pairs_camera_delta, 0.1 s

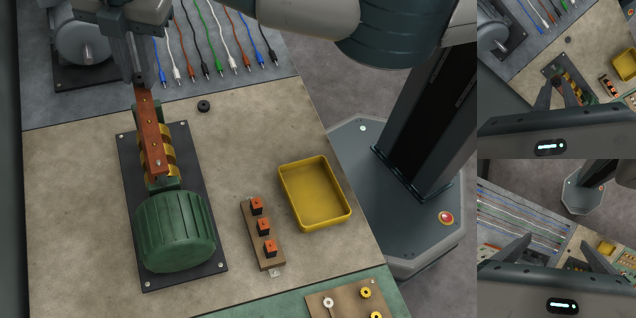R 53 -512 753, -1 53 85, 52 73 -45, 128. L -160 -133 752, -2 53 85, 97 23 -12, 25. Camera 763, 2 -53 -85

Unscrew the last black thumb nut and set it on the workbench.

R: position x=+0 y=+0 z=+0 rotation rx=+0.0 ry=-0.1 rz=+0.0 | L: position x=+0 y=-1 z=+0 rotation rx=+0.5 ry=-16.6 rz=-26.6 grip=-25
